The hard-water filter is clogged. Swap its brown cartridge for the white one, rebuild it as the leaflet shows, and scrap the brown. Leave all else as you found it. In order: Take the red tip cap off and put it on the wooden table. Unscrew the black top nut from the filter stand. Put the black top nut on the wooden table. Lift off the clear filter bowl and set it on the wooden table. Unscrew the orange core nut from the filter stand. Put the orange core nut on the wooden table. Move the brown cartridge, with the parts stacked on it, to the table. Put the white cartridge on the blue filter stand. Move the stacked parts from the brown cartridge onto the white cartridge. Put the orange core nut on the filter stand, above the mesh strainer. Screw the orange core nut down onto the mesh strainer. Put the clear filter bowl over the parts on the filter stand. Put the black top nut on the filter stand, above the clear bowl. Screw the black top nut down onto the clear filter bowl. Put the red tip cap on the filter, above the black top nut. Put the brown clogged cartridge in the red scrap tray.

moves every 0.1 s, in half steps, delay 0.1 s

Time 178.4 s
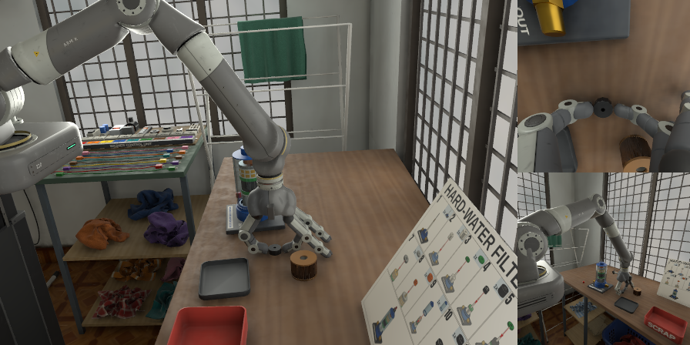C523 R504653482500600500600500495030t500472658i530625656m500525660r470621660e442510503

Rt500503500m500495500
Rt500499500m500499500
Rt500500499i500497503m500497498r500502498
R500500500t500502498i500493506m500494497r500499501
R500494500t500504498i500493506m500493497r500495504
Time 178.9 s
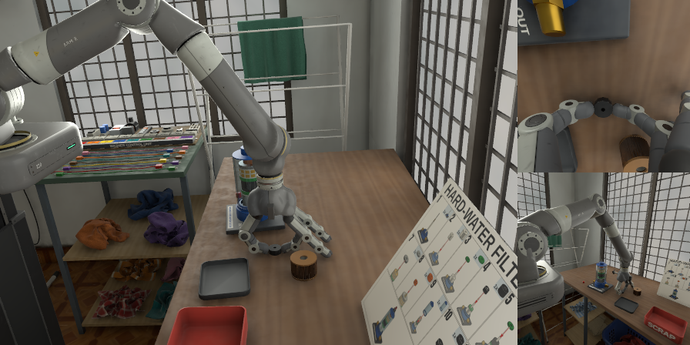C523 R504653482500600500600500495027t500472658i530624658m500523660r470620661e442510503

R500486500i500492506r500492506
R500476500t500505498i500492506m500493497r500492506
R500468500i500492506r500492506
R500466500i500492505r500493505
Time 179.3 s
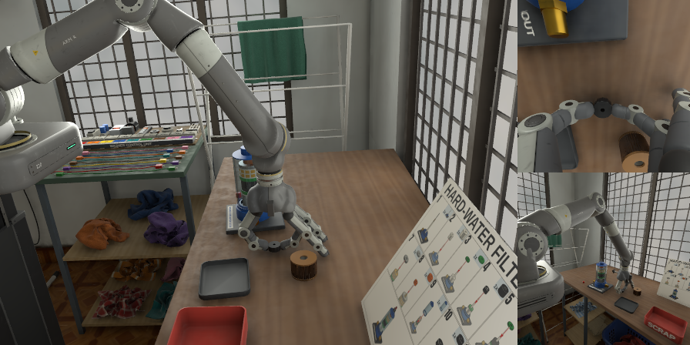C523 R505649482500600500600500495025t500473657i530614666m500522659r470612667e440506503

R499472498i500492505r500496503
R499484498i500492505r500499500
R500496500i500492505
Ri500493504
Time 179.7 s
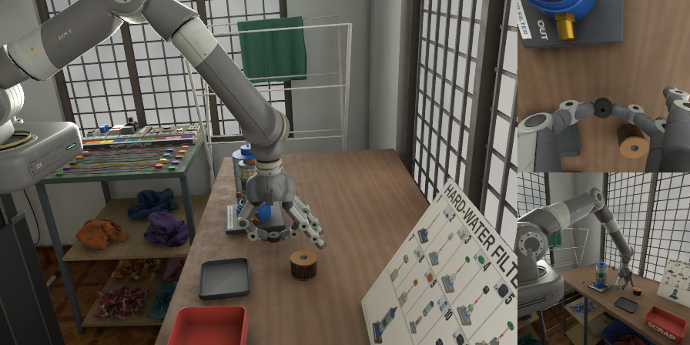C523 R504644482500600500600500495025t500473657i530604672m500522659r470605672e439504503

hold
R500496500500498500500t500506498m500491497
R505478511500484500500t500507498i500498500m500489496
R509454525500466500500
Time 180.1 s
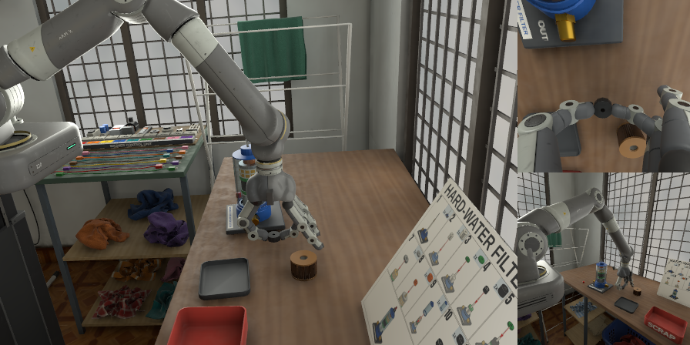C523 R505643483500600500600500497025t500474657i530598675m500522660r470602674e438503503

R516434544500446500500i500498501m500488495
R521426563500430500500i500498501e477466512
R523422570500420500500e478468514
R519420575498414501500
